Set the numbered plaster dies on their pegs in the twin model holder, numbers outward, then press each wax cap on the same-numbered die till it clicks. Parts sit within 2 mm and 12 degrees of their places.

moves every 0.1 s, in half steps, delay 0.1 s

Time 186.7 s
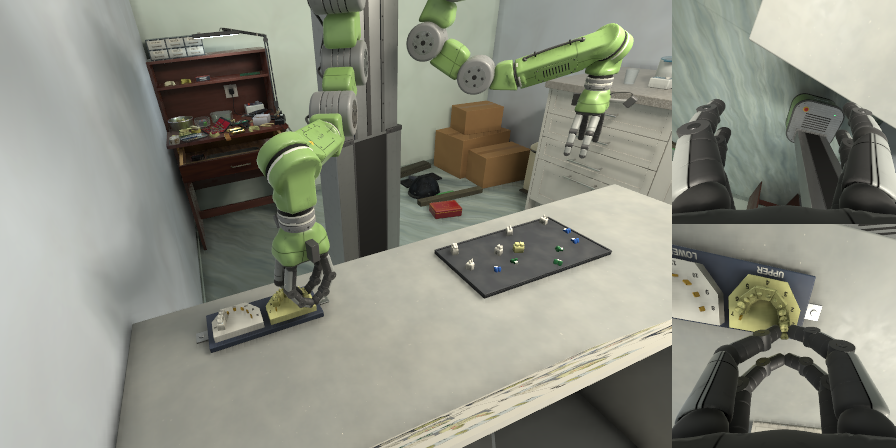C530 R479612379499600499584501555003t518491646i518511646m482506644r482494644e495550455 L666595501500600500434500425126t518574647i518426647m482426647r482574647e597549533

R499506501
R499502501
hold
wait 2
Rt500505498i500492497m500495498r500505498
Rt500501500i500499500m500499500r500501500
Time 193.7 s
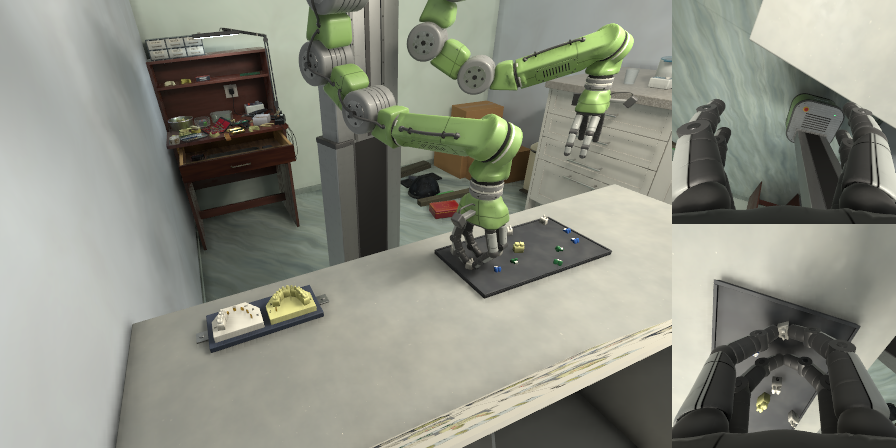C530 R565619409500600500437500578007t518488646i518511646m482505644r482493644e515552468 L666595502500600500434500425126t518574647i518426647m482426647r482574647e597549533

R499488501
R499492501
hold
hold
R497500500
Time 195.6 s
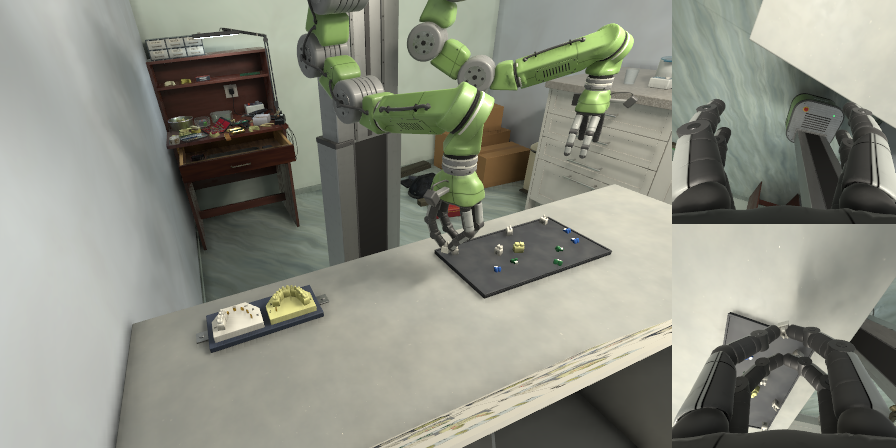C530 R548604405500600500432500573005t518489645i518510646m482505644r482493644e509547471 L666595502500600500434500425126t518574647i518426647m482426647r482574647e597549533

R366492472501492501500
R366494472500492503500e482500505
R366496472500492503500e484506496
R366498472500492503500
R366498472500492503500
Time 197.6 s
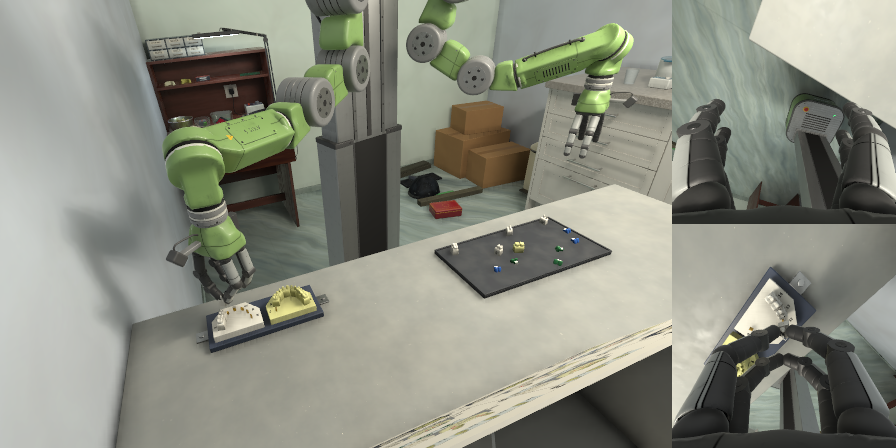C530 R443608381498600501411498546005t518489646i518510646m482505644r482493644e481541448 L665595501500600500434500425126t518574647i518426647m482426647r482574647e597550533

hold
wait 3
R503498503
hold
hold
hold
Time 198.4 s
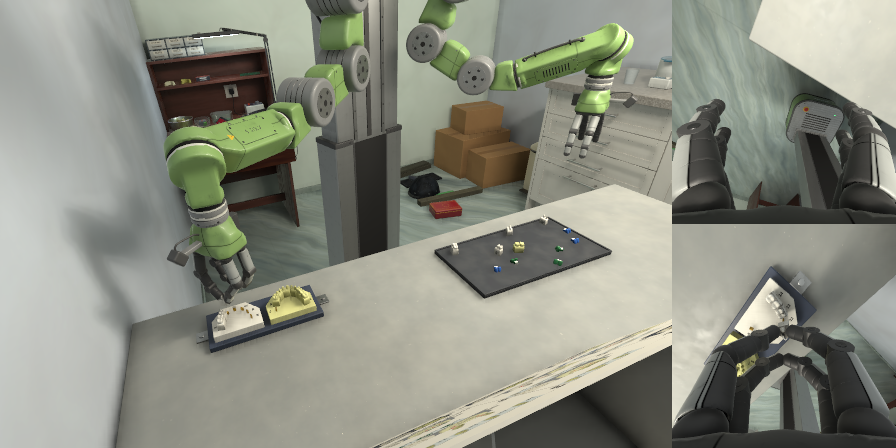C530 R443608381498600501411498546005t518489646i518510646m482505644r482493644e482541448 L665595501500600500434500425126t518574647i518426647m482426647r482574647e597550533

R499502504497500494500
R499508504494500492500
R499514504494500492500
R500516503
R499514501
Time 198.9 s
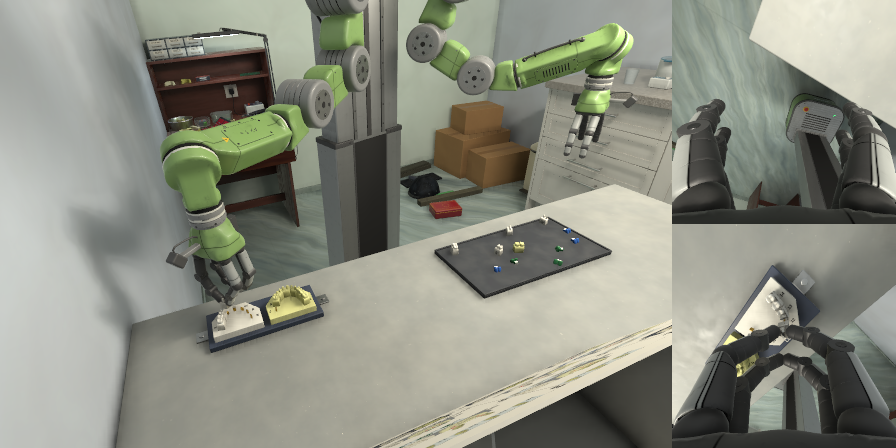C530 R443610381503600498411504546005t518489646i518510646m482505644r482493644e481542449 L665595501500600500434500425126t518574647i518426647m482426647r482574647e597550533

R497510500
R497508500
R500508500
R501508501
R500510503
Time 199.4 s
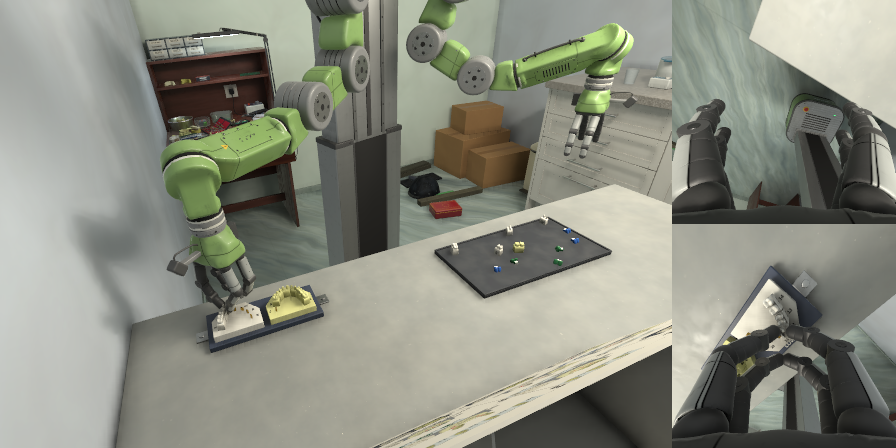C530 R443613381503600498411504546005t518489646i518510646m482505644r482493644e480543448 L665595501500600500434500425126t518574647i518426647m482426647r482574647e597550533

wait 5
Rt500505498i500493497m500495498r500505498
Rt500499500i500499500m500499500r500501500
Ri500501500m500501500r500499500
Rt500498500i500501500m500502500r500498500
Rt500498500i500502500r500498500
Rt500497500i500503500m500503500r500497500
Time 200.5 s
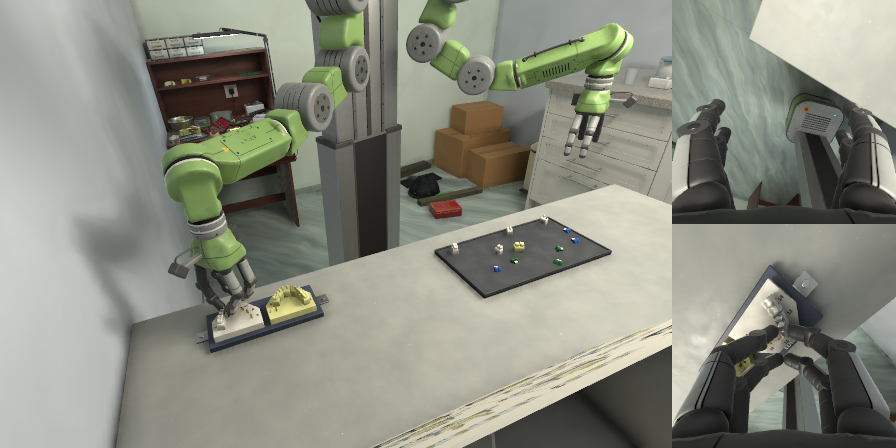C530 R443614381503600498411504546011t518486646i518512646m482507644r482491645e480544448 L665595501500600500434500425126t518574647i518426647m482426647r482574647e597550533

Ri500503500
Rm500505500r500497500
Rt500499500i500502500m500506501r500496501
Rm500506502r500495502
Ri500502501m500505502
Rr500497501
hold
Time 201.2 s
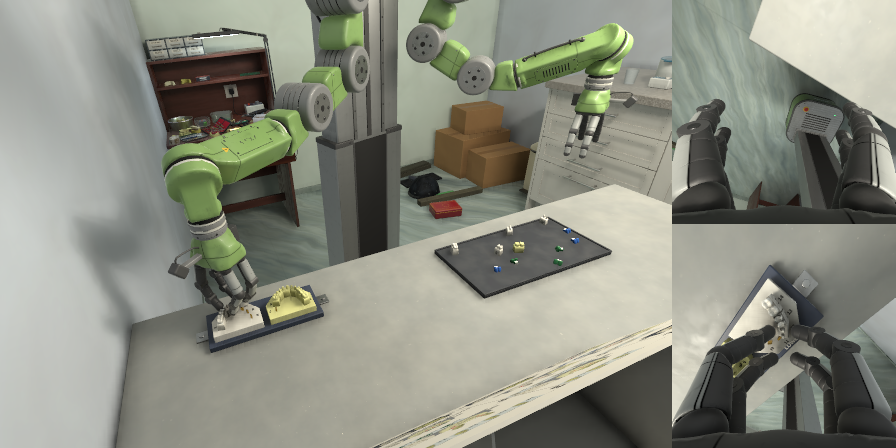C530 R443614381503600498411504546016t518483647i518516646m482515646r482485646e480544448 L665595501500600500434500425126t518574647i518426647m482426647r482574647e597550533

hold
R501482501
R503468503m500501500
R514466505
R533474509
R564482517501498499500
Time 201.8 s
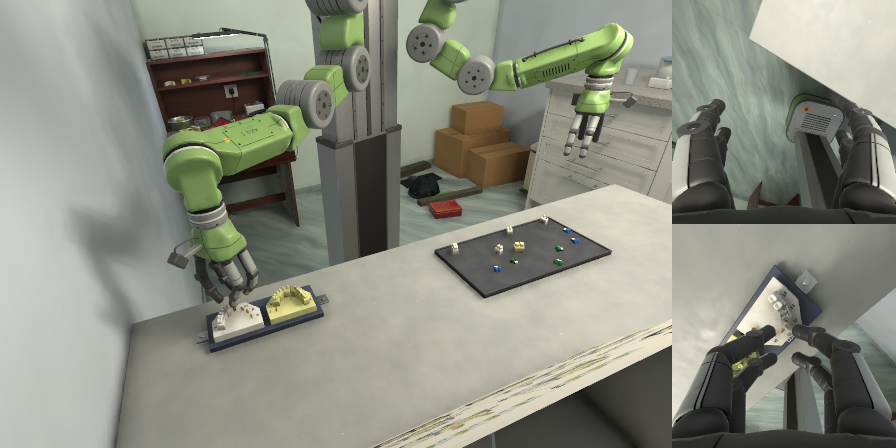C530 R445609381503600498411504546017t518483647i518517647m482517646r482484646e481543449 L665595501500600500434500425126t518574647i518426647m482426647r482574647e597550533

R594488523501496499500
R615494533504496498500
R625496537504494498500
R628498539504494498500
R627500541504496498500e541500553
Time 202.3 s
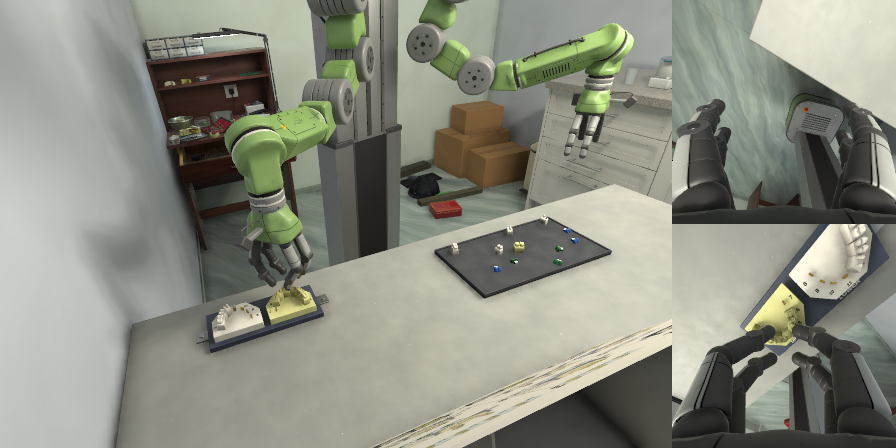C530 R471607389503600500409503542017t518483647i518517647m482517646r482484646e493545460 L666595501500600500434500425126t518574647i518426647m482426647r482574647e597550533

R627500541504496498500
R625500542506494497500
R626500545506494497500e521516542
R626500545503496497500
R626500545503496497500
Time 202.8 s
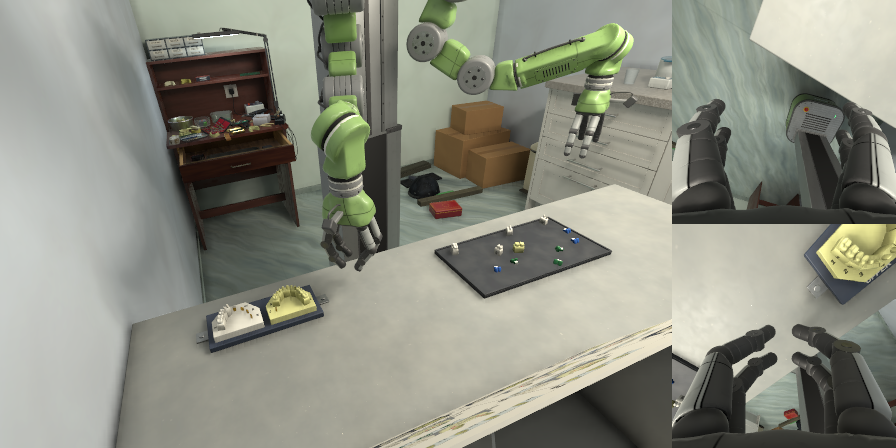C530 R504607400503600503408502538017t518483647i518517647m482517646r482484646e501546473 L666595501500600500434500425126t518574647i518426647m482426647r482574647e597549533

R624500547506494497500e507514518 Le500496500
R624502549506494497500
R624500549506496497500
R623500551506496497500
R621502550503494497500
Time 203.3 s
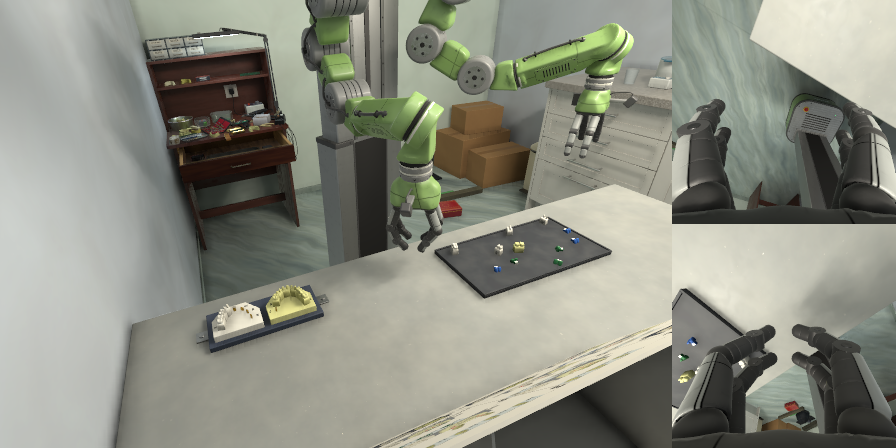C530 R536607412503600507406501534017t518483647i518517647m482517646r482483646e503550479 L666595502500600500434500425126t518574647i518426647m482426647r482574647e597549533

R621502552503494497500
R623502554504496498500
R622502555506496497500
R622502555506496497500
R620504557504494496500
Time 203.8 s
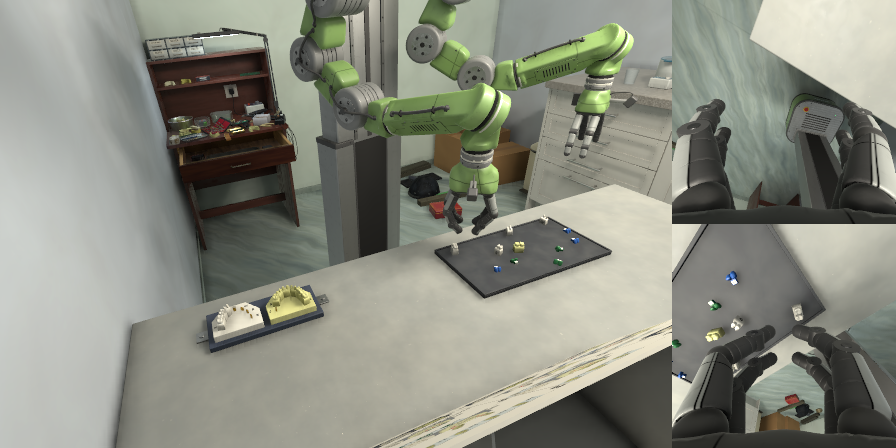C530 R568607426503599510405500530017t518483647i518517647m482517646r482483646e510552474 L666595502500600500434500425126t518574647i518426647m482426647r482574647e597549533

R614504557503494497500
R596506550503496497500
R579508542
R552512530
R532512519501500499500
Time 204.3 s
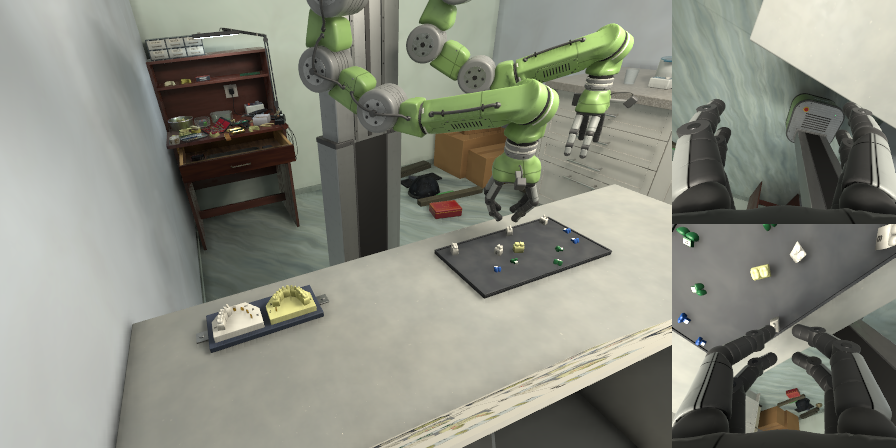C530 R593609439503599512404500527017t518483647i518517647m482517646r482483646e523553470 L666595502500600500434500425126t518574647i518426647m482426647r482574647e597549533

R512510508
hold
R497500500
hold
hold
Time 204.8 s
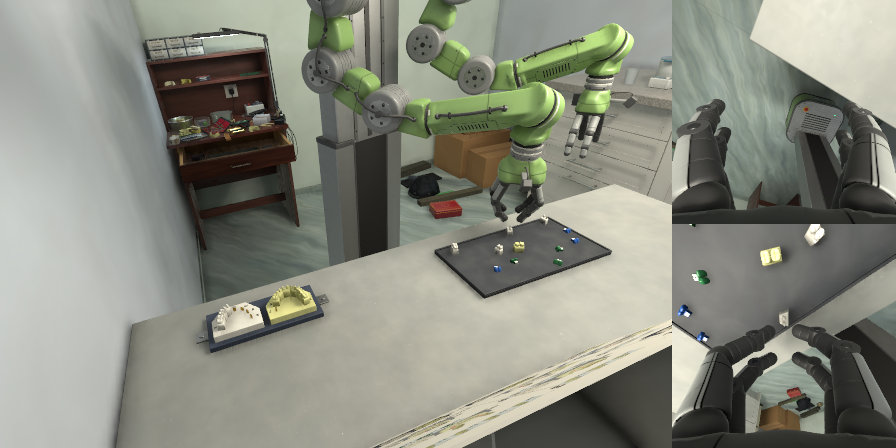C530 R595611441503599513404500527017t518483647i518517647m482517646r482483646e526553470 L666595502500600500434500425126t518574647i518426647m482426647r482574647e597549533

hold
hold
R496500499
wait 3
R497508500
R497516500
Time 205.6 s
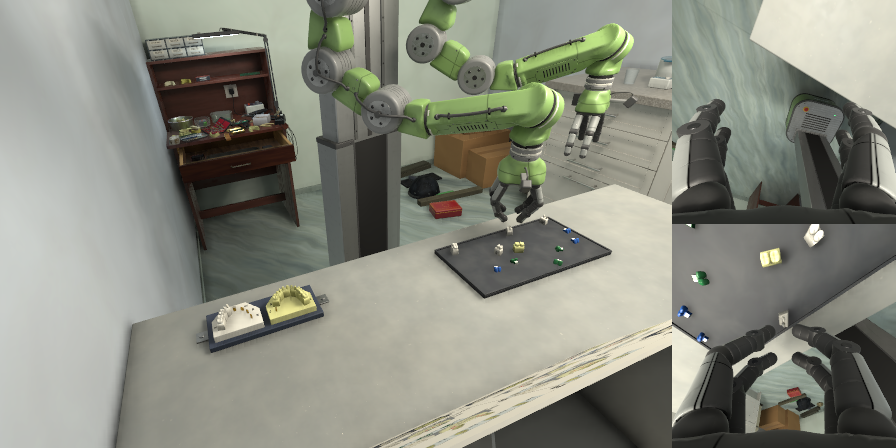C530 R595611441503599513404500527017t518483647i518517647m482517646r482483646e526553470 L666595502500600500434500425126t518574647i518426647m482426647r482574647e597549533

R497522500
R497522500
R496522502
R499518501
R499514501
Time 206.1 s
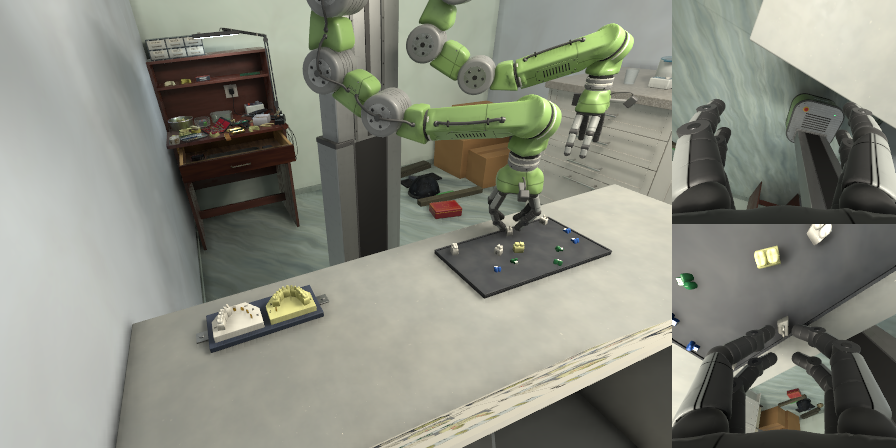C530 R595617441503599513404500527017t518483647i518517647m482517646r482483646e525555470 L666595502500600500434500425126t518574647i518426647m482426647r482574647e597549533

R499508501
R497504500
R497502500
hold
hold
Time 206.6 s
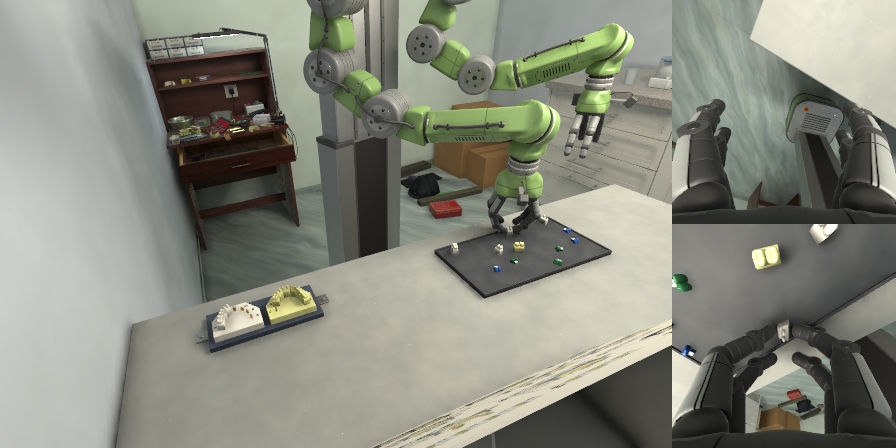C530 R595619441503599513404500527017t518483647i518517647m482517646r482483646e525556470 L666595502500600500434500425126t518574647i518426647m482426647r482574647e597549533

hold
Rt500505500i500494499m500496500r500505500
hold
Rt500505500i500494500m500496500
Rt500501500i500501500m500496500r500504500
Rt500502499i500497499m500498499r500502499
Rt500507497i500491496m500493497r500508497
Rt500511495i500484493m500488494r500513494
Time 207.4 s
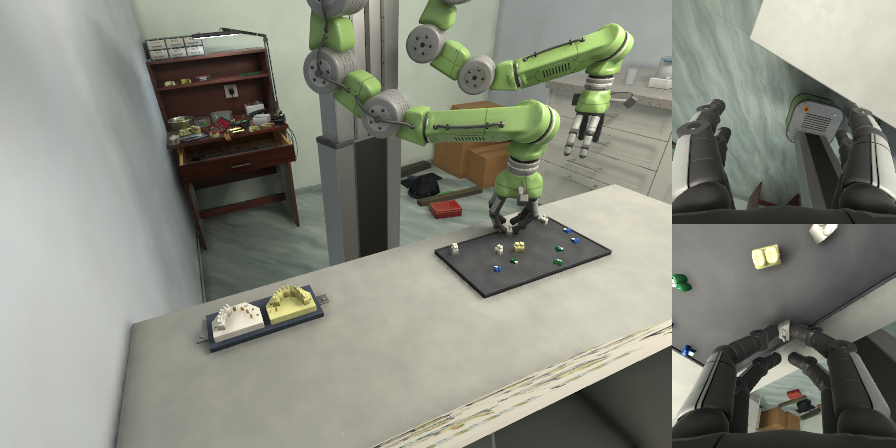C530 R595619441503599513404500527011t518487647i518514647m482512646r482489646e525556470 L666595502500600500434500425126t518574647i518426647m482426647r482574647e597549533

Rt500512495i500483492m500487494r500514493
R499496501i500483493r500510495
R499490501
R497486500
R497486500
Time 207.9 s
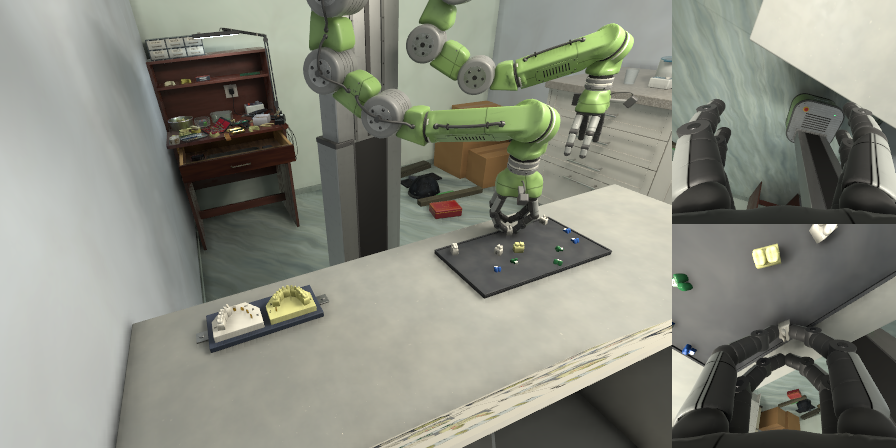C530 R595618441503599513404500527007t518489646i518512646m482507643r482495644e525556470 L666595502500600500434500425126t518574647i518426647m482426647r482574647e597549533

R497488500
hold
hold
hold
R499482501
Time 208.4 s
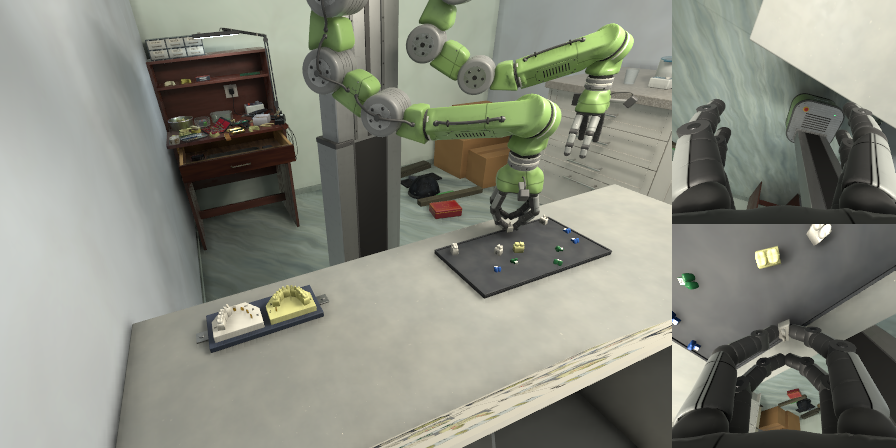C530 R595616441504599513404500527007t518489646i518512646m482507643r482495644e525555470 L666595502500600500434500425126t518574647i518426647m482426647r482574647e597549533

R496464499
R481458491501502499500
R460464478500504500500
R430474463500512500500
R403480449500518500500e449508510 Le501498499
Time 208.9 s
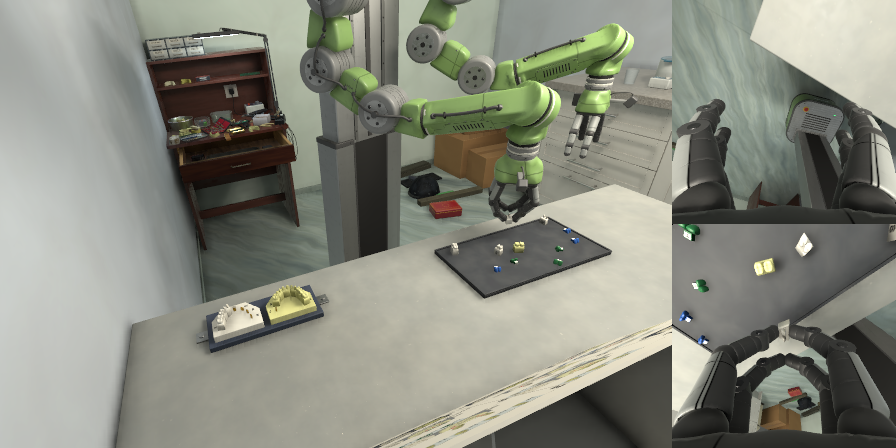C530 R592609438504599513404500528007t518489646i518512646m482507643r482495644e523553470 L666595502500600500434500425126t518574647i518426647m482426647r482574647e597549533

R383488443501522501500
R376492439500524503500
R374496441500524503500
R374496444500524503500
R373496445500524503500
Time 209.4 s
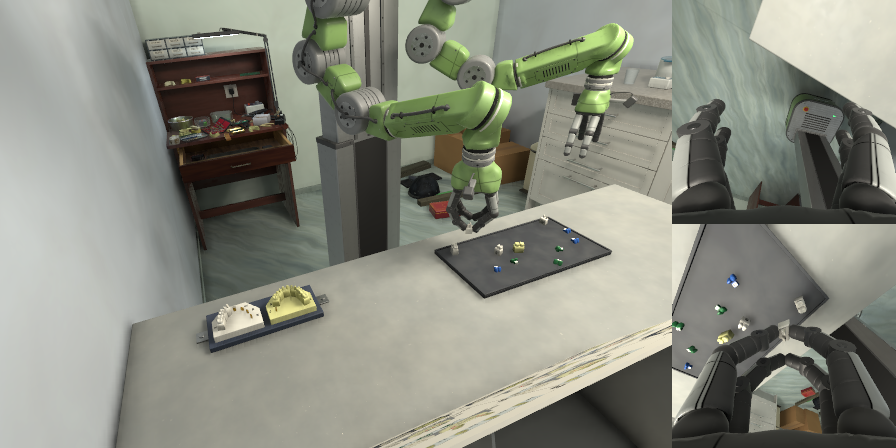C530 R566606425507599512410500544007t518489646i518512646m482507643r482495644e509554474 L666595502500600500434500425126t518574647i518426647m482426647r482574647e597549533

R371498444499524501500
R371500446499524501500
R370500448500524503500
R370500451500524503500
R370500451500524503500
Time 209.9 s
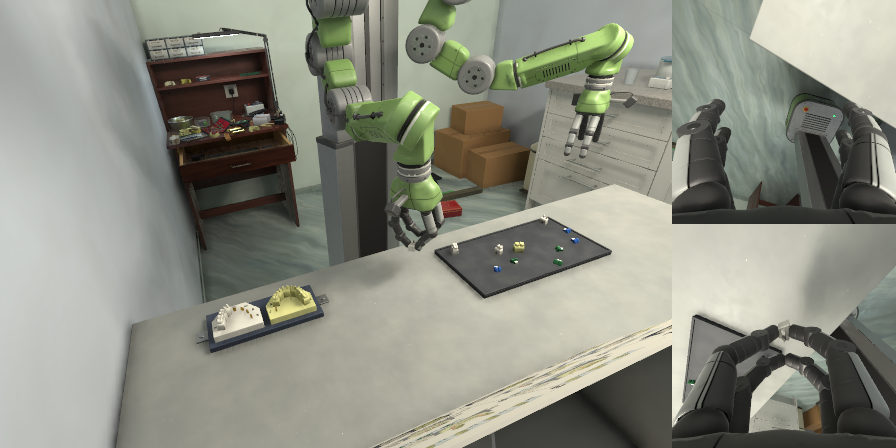C530 R531605409509599511423500564007t518489646i518512646m482507643r482495644e504552475 L666595502500600500434500425126t518574647i518426647m482426647r482574647e597549533

R370500451500524503500
R367500451499524501500
R367500454497524503500
R367500456499524504500
R367500456500524503500
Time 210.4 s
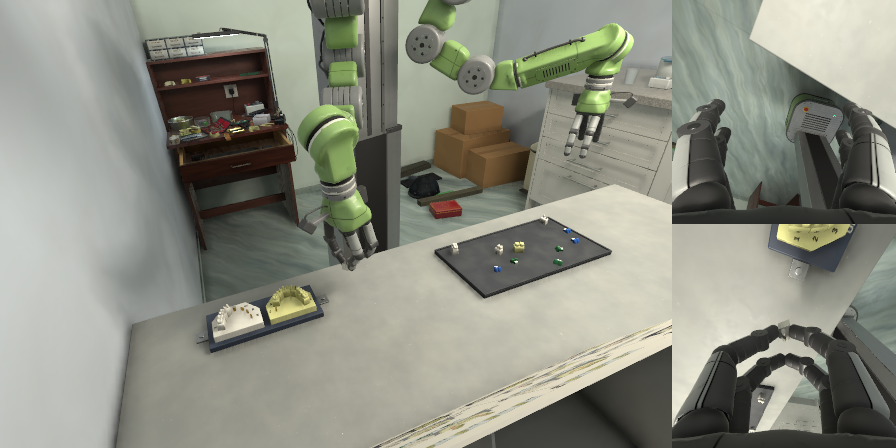C530 R498605396512599509439500579007t518489646i518512646m482507643r482495644e499551467 L666595501500600500434500425126t518574647i518426647m482426647r482574647e597549533

R366500458499524501500
R367500459499524501500
R369502463500524503500
R383502469500520503500
R403502477497516503500
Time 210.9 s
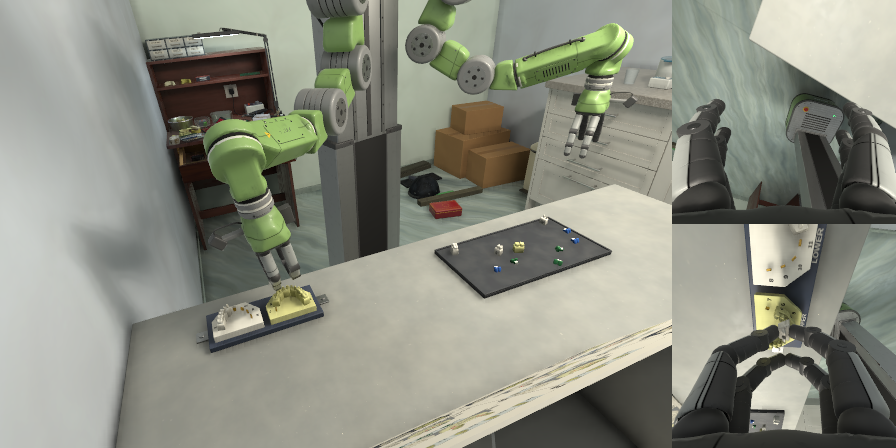C530 R464606385513599507457499590007t518489646i518512646m482507643r482495644e487548451 L666595501500600500434500425126t518574647i518426647m482426647r482574647e597549533

R432504485497510503500
R456504491
R477502498
hold
hold
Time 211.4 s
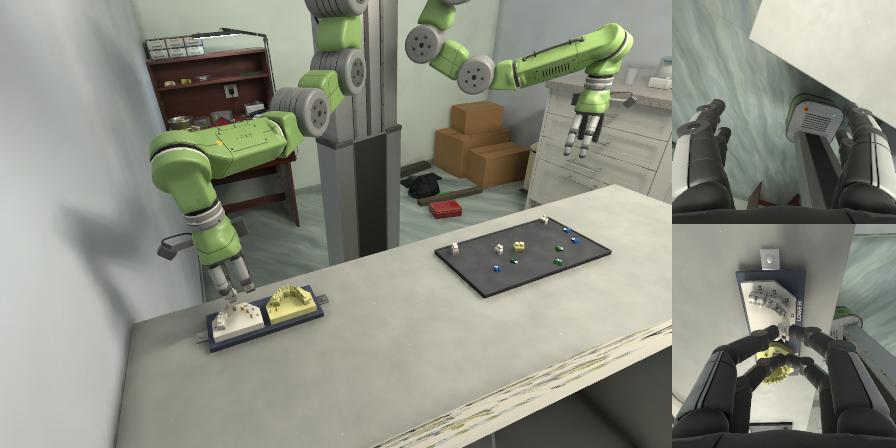C530 R448607381513599506464499593007t518489646i518512646m482507643r482495644e479545444 L665595501500600500434500425126t518574647i518426647m482426647r482574647e597549533

hold
hold
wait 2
R503498503
hold
hold
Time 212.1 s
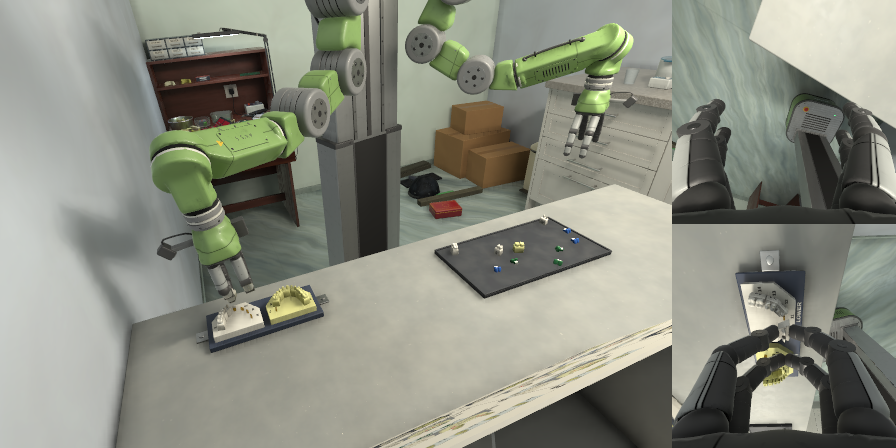C530 R448607381512599505464500593007t518489646i518512646m482507643r482495644e479545444 L665595501500600500434500425126t518574647i518426647m482426647r482574647e597549533

hold
R502506504
R502516504
R502520504
R499516501
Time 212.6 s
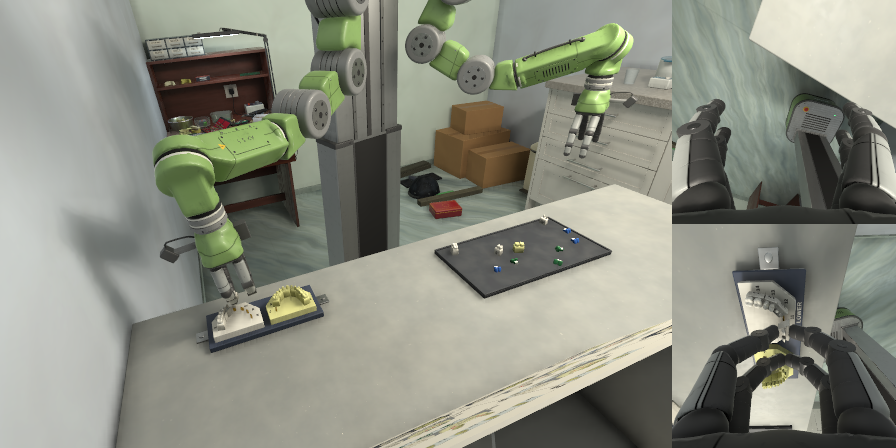C530 R448609381512599505464499593007t518489646i518512646m482507643r482495644e479546445 L665595501500600500434500425126t518574647i518426647m482426647r482574647e597549533

R497512503
R496510502
R497508503
R499508501
R500510503
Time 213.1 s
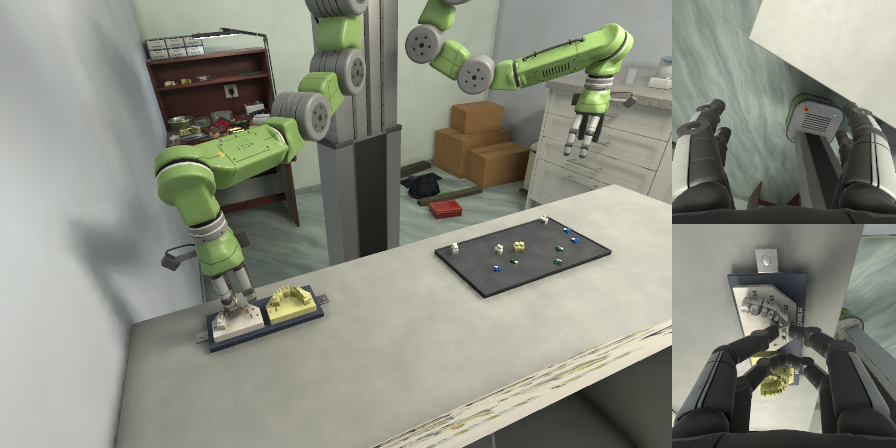C530 R448613381512599505464499593007t518489646i518512646m482507643r482495644e479547444 L665595501500600500434500425126t518574647i518426647m482426647r482574647e597549533

R501510501
R500506503
hold
hold
hold
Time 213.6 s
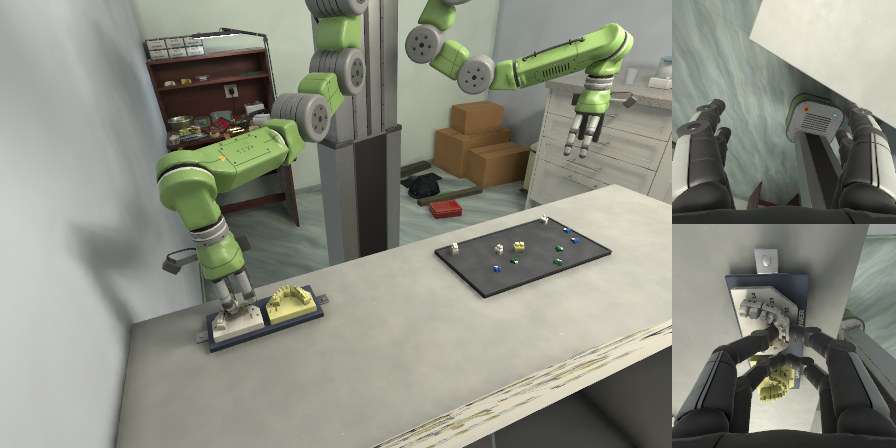C530 R448614381512599505464500593007t518489646i518512646m482507643r482495644e479548444 L665595501500600500434500425126t518574647i518426647m482426647r482574647e597549533

hold
Rt500505498i500491497m500495498r500505498
Rt500500501i500499500m500499500r500501500
Rt500499500i500501500m500501500r500499500
Rt500499500i500502500m500502500r500498500
Rt500498499i500502500m500502500r500498500
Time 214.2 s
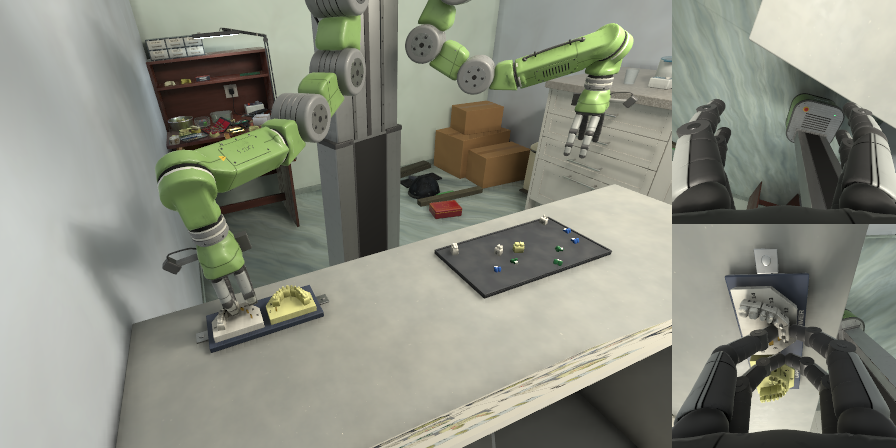C530 R448614381512599505464500593010t518487647i518513647m482508644r482494644e479548444 L665595501500600500434500425126t518574647i518426647m482426647r482574647e597549533

Rt500497500i500503500m500503500r500497500
Rm500502500
Rm500503501r500495501
Rt500499500m500504502r500494502
Rm500505502r500494502
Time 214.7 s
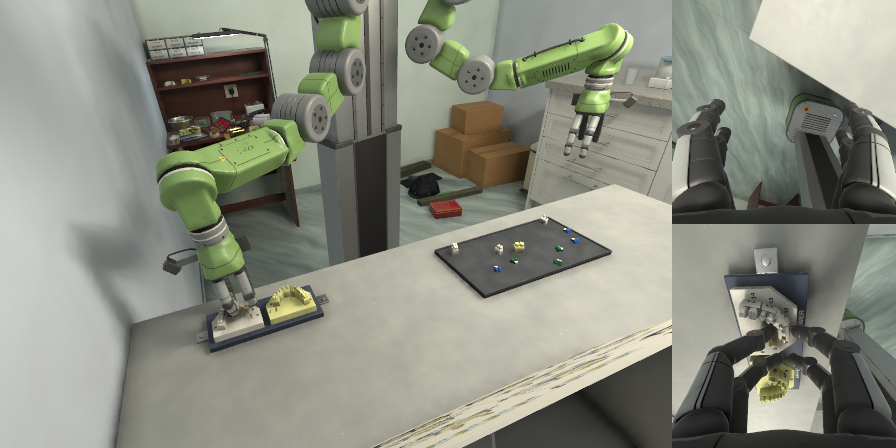C530 R448615381512599505464499593016t518484647i518516647m482511644r482489645e479548444 L665595501500600500434500425126t518574647i518426647m482426647r482574647e597549533

hold
Rm500503501r500497501
hold
hold
R500482503r500499500
R503466503m500501500
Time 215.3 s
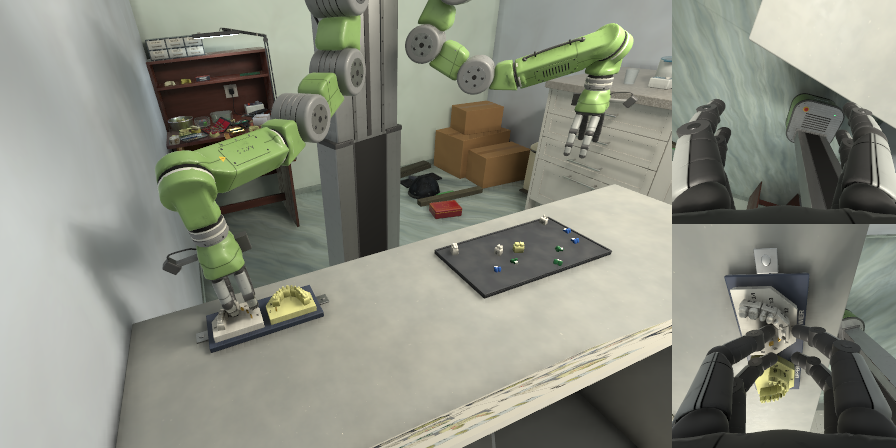C530 R448614381512599505464499593017t518483647i518517647m482516646r482484647e479548444 L665595501500600500434500425126t518574647i518426647m482426647r482574647e597549533

R517464505
R537474510500496500500
R570484520501488499500
R600490529501480499500
R621494535500472500500
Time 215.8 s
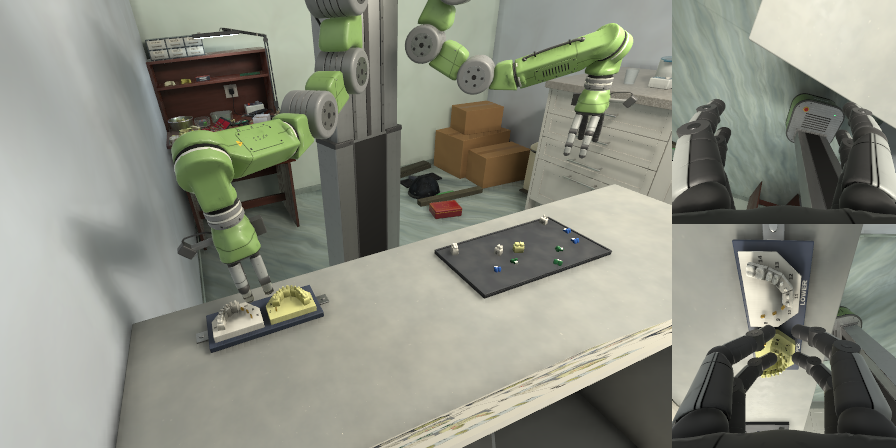C530 R458608383512599506459499591017t518483647i518517647m482517646r482483647e483548448 L665595501500600500434501425126t518574647i518426647m482426647r482574647e597549533

R630496541500466500500
R630496544501464499500
R630498546501464499500
R628500545500466497500
R628500545500466497500
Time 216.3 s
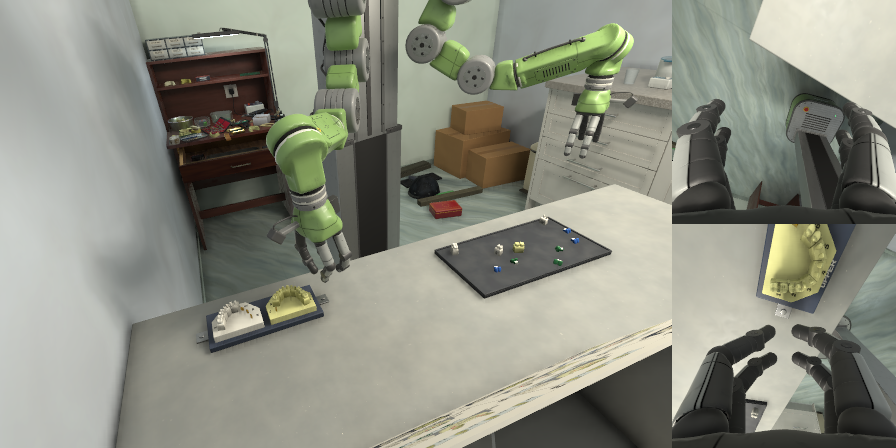C530 R488607393509599509436499577017t518483647i518517647m482517646r482483647e497551463 L666595502500600500434500425126t518574647i518426647m482426647r482574647e597549533

R627500547501466499500e524496542
R628500548501464499500e512492522 Le501506499
R630500549503464497500
R628500551501466496500
R628498551500466497500
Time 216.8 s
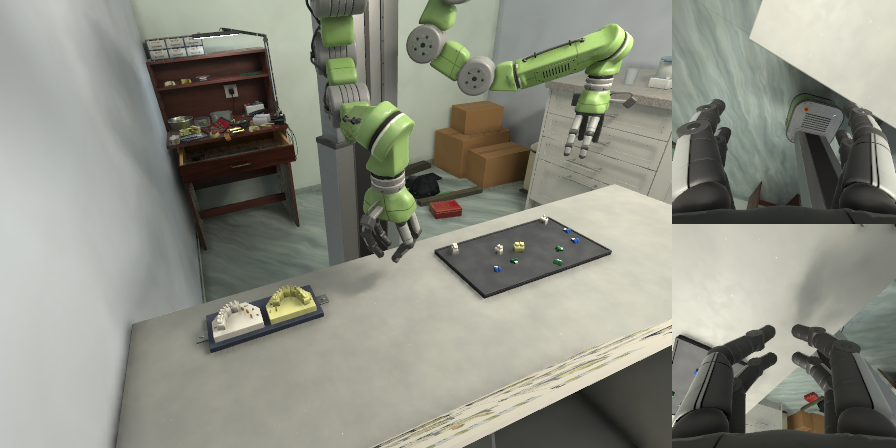C530 R524607407505599512414498551017t518483647i518517647m482517646r482483647e503551473 L666595501500600500434500425126t518574647i518426647m482426647r482574647e597550533

R627500552500466497500
R627502552500464497500
R626502554501464496500
R626500554503466497500
R627500555501466499500
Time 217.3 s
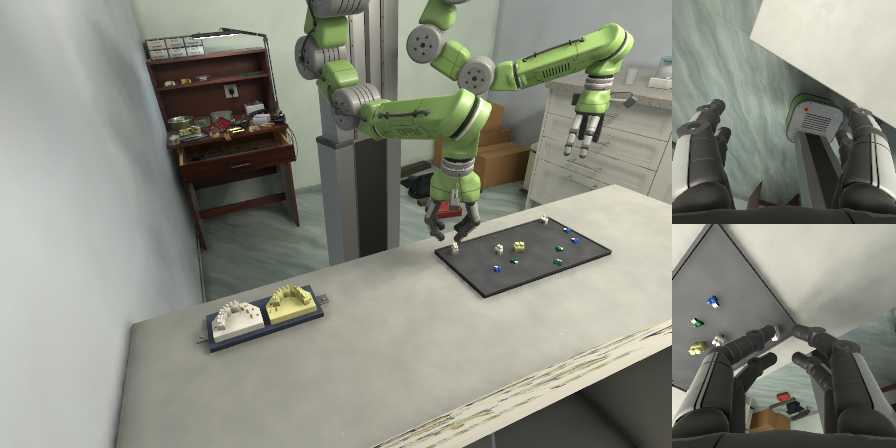C530 R556607420502599513402499522017t518483647i518517647m482517646r482483647e508552474 L666595502500600500434500425126t518574647i518426647m482426647r482574647e597550533

R629500556500466497500
R627502558500466497500
R624502558500466497500
R624500561501466496500
R622502561503466497500
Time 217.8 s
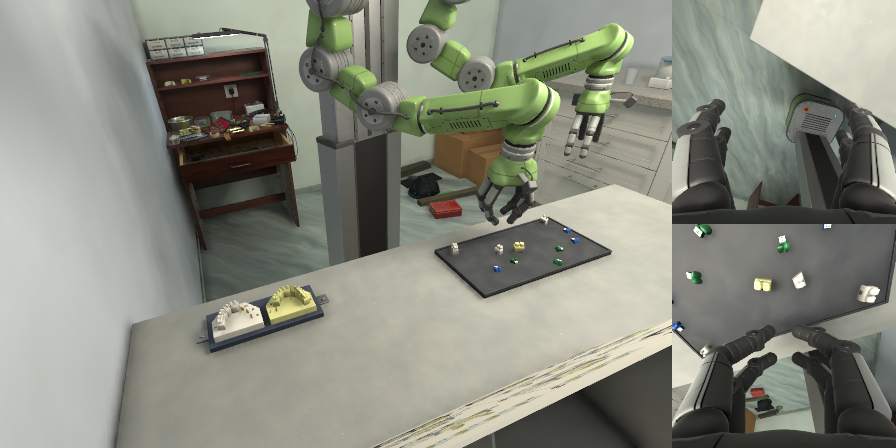C530 R589608435497599513400499492017t518483647i518517647m482517646r482483647e523551469 L666595502500600500434500425126t518574647i518426647m482426647r482574647e597550533

R617504560501468499500
R603504554500472497500
R585506545500478497500
R556508531500488497500
R533510520
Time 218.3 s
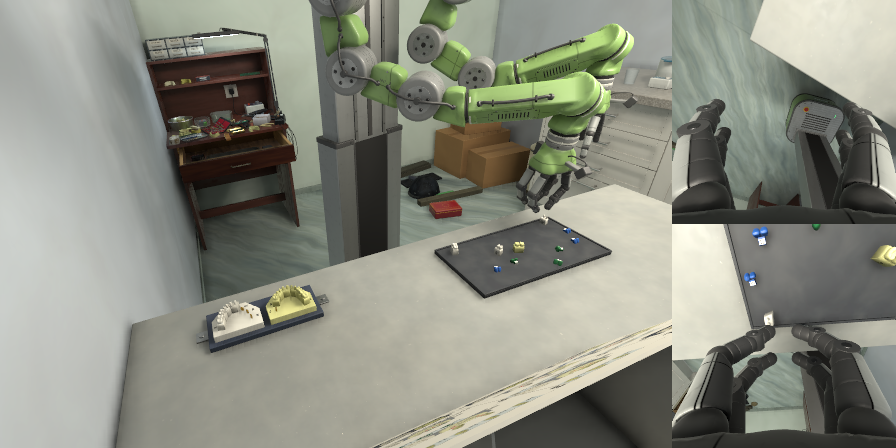C530 R615610449494599513405498468017t518483647i518517647m482517646r482483647e544547467 L666595502500600500434500425126t518574647i518426647m482426647r482574647e597550533

R513508510
R503502503500500497500
hold
R497498500
hold
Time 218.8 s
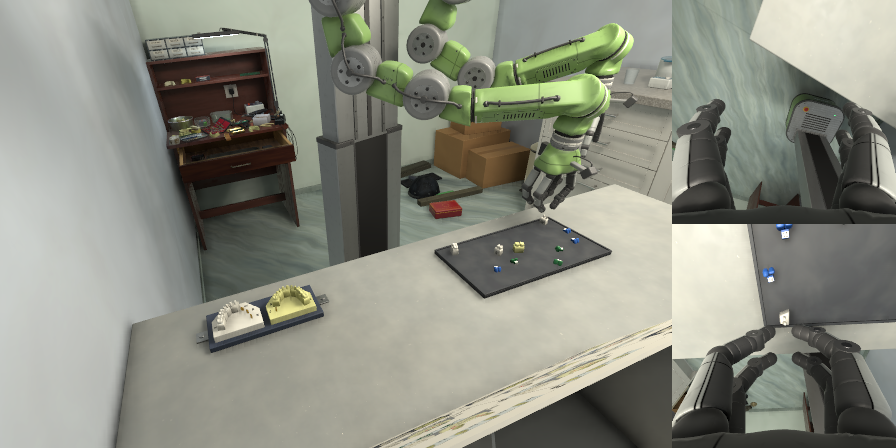C530 R618611451495599513406500467017t518483647i518517647m482517646r482483647e548546468 L666595502500600500434500425126t518574647i518426647m482426647r482574647e597550533

hold
hold
hold
R496500499
R494500497
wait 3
